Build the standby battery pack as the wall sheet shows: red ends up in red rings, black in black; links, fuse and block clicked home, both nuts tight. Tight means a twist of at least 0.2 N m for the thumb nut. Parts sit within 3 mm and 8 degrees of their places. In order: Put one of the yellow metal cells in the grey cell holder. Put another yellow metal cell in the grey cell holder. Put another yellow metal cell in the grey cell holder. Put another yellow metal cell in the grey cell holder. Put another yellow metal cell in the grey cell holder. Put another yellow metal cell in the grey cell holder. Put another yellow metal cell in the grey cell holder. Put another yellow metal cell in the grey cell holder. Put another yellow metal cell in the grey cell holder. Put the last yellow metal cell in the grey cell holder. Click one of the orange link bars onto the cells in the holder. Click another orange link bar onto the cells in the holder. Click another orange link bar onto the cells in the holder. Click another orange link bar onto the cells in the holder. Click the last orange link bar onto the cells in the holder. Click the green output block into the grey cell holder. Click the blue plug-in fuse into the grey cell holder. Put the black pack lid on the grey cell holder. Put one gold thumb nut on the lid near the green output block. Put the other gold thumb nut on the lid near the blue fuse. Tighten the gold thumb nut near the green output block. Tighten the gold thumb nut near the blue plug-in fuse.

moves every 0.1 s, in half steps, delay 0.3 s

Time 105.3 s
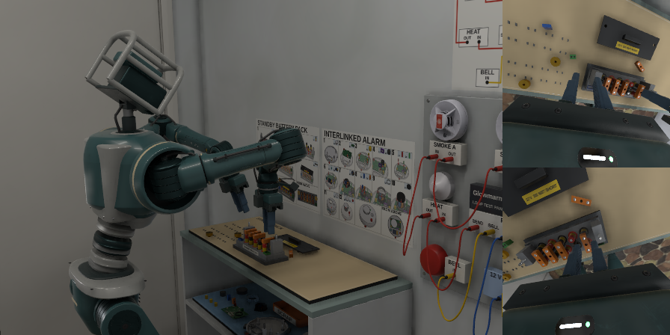C511 R512637690500600497535497406022e523560621 L490633732525597504554489416027e416563775

R528494508488596492500 L506554523497486519500
R529504507490596489500 L505546515499492513500e524516489
R531514508490596486500 L503534507500496507500
R529524507488594485500 L501522503
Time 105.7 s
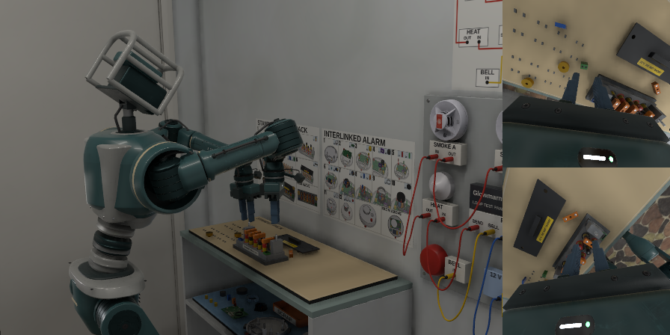C511 R517630692499599489472490404022e521554625 L492644740502600501568499427027e425567772

R526538507488590485500 L500510500
R525546506489586484500e487520539
R523554505491574485500e487524539
R518556505494560487500e492532531
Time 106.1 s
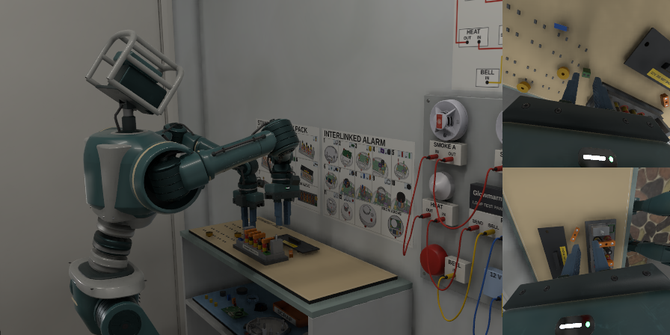C511 R524634693499598482417489445022e519555632 L493651741498600500570502428027e429571770

R511554502495542490500e494532525
R507548500498528492500
R504534500499516494500
R502522501499508497500
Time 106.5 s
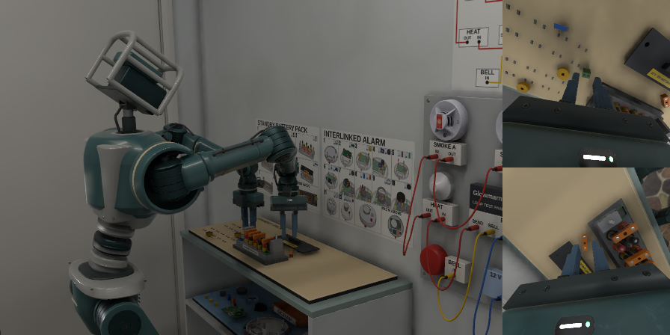C511 R528645694499597476400497492022e517561639 L493651741498600501570502428027e429571770

R502510501
R500504500
R500500500500500500500
hold
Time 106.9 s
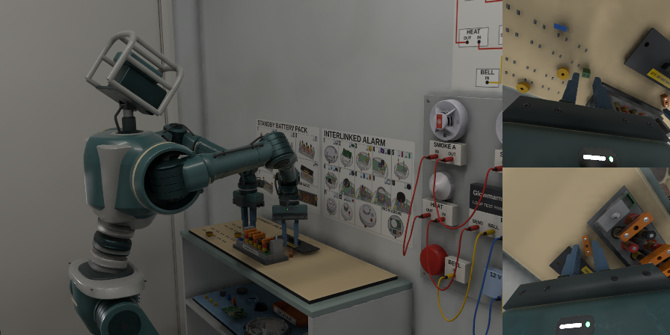C511 R529651694499597475400500502022e516565642 L493651741498600501570502428027e429571770

R500500500
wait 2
R500508500
R500518500500502500500
R500524500
R500524500
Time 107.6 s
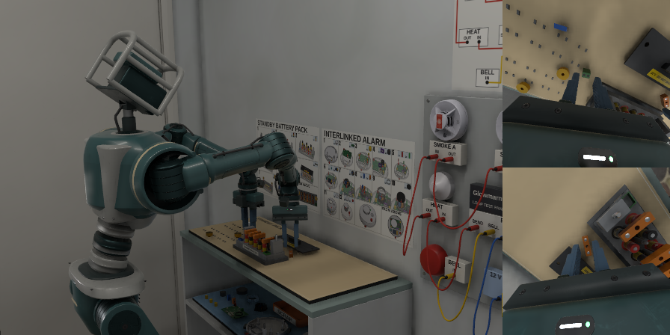C511 R529652694499597475400500503022e516565642 L493651741498600501570502428027e429571770

R500520500
R500516500e502516497
R500510500e504516493
R500506500502500501477e506516490
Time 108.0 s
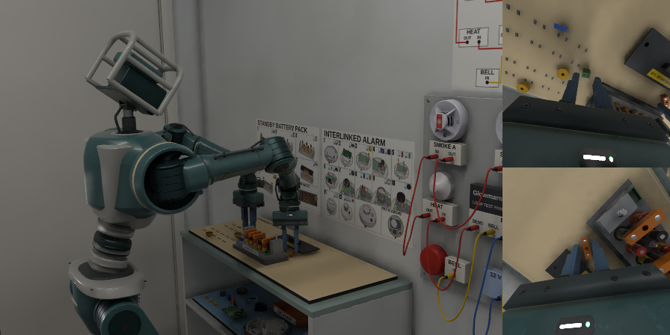C511 R529657694499597475400500503022e516568643 L493651741498600501570502428027e429571770

hold
R500500500500500500500
hold
R500498500
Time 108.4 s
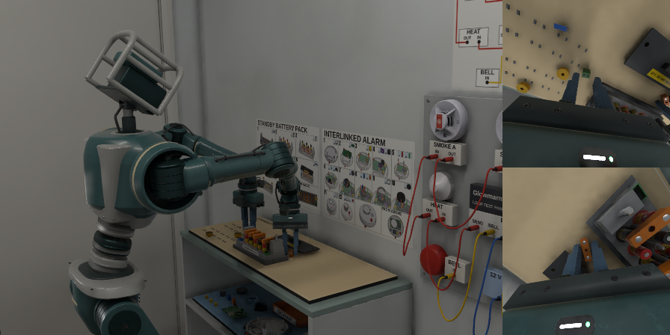C511 R529658694499597476400500503015e516572642 L493651741498600501570502428027e429571770

R500490500
R498478499500502500500
R496458500501508498500
R492440502501512498500
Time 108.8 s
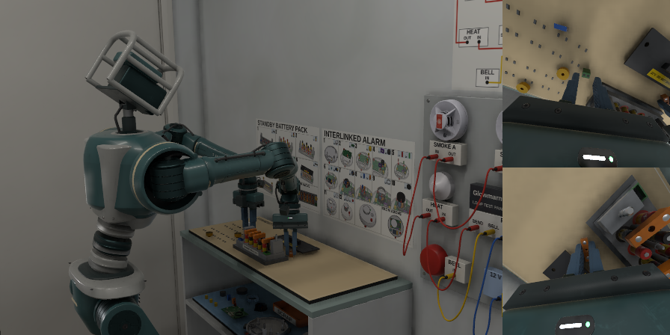C511 R529658694499597475400500503010e516572642 L493651741498600501570502428027e429571770

R483418501502524501500
R473406502502538501500
R458408502503554499500
R447422501503568499500e495440478
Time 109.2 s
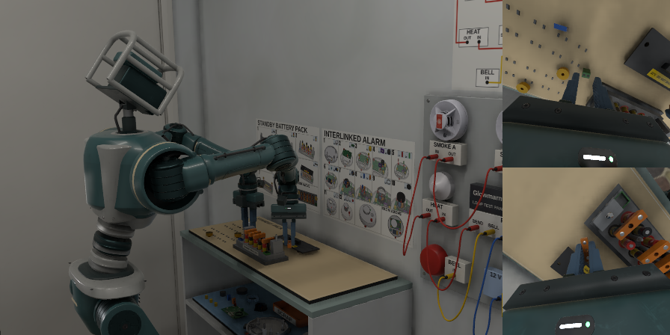C511 R527648694498597476400501510010e517567640 L493651741498600501570502428027e429571770

R442450501502574501500
R444480502498574503500
R450514501497568505500
R458536502498556503500
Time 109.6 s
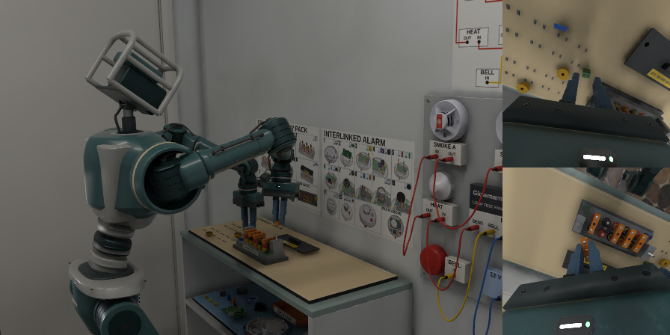C511 R518631695490598481413500549010e517554635 L493651741498600501570502428027e429571770

R471548500498540503500
R481546500499524502500
R490536501500512500500
R494522501500506500500
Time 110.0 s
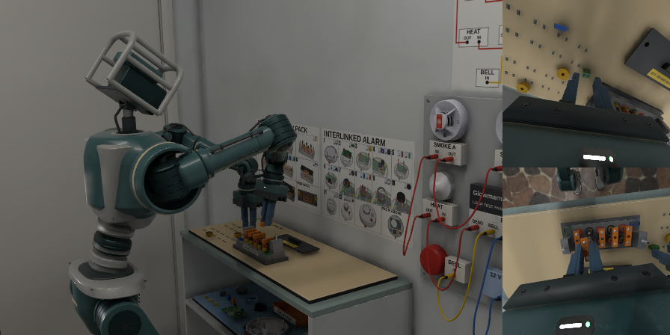C511 R509633695481597486440500580010e517552633 L493651741498600501570502428027e429571770

R499510502
R500504500
hold
hold
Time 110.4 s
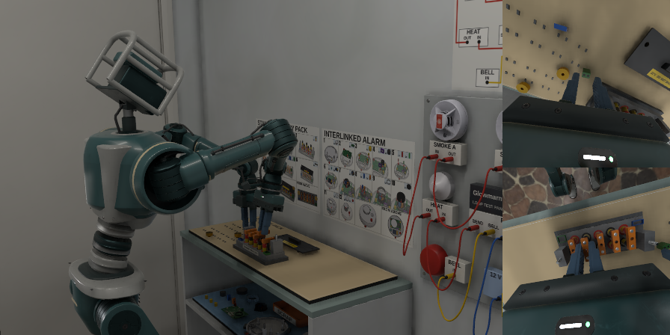C511 R506640695479597488450500587010e518555634 L493651741498600501570502428027e429571770

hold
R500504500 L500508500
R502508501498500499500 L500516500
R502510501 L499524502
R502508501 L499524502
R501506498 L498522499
